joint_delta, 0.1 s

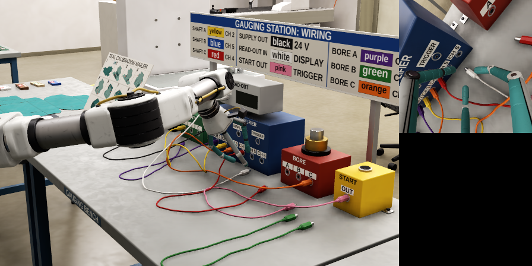R joints 119 42 -101 85 -95 57 28, 799 -122 907, 58 19 -79, -75 -26 -61, 44, tips 0 -30 200, 24 13 200, -24 14 200. Torso joints 183. Base. Camera 61 -1521 1447, 38 88 -28, 92 -40 -1

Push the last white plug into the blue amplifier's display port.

R494505502482533511445499t500502500i500500500m500500500 B500500500
